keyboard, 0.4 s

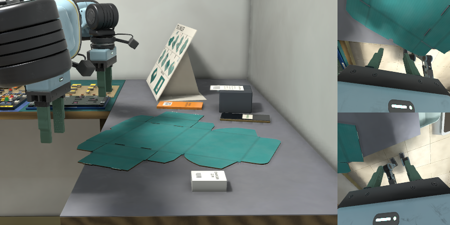R -233 261 841, 0 100 -1, -12 -1 -99, 59. L -184 259 1237, 0 100 1, -13 1 -99, 55. Base. Camera 383, 0 26 97, 100 0 0

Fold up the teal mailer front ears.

B 4 61 -3.3
